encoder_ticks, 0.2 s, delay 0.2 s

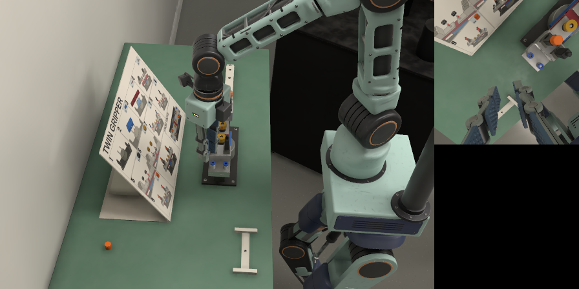R joints -28 5 -23 120 2 55 34, 399 40 239, 0 -1 -100, -49 -87 0, 24. Torso joints 418. Base. Camera 331 876 1144, 4 -69 -73, -100 -7 1
1726,2106,1789,3411,2069,2678,2437,24,418,0,0,2048

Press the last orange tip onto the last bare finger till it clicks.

1712,2257,1826,3289,2128,2657,2463,24,418,0,0,2048
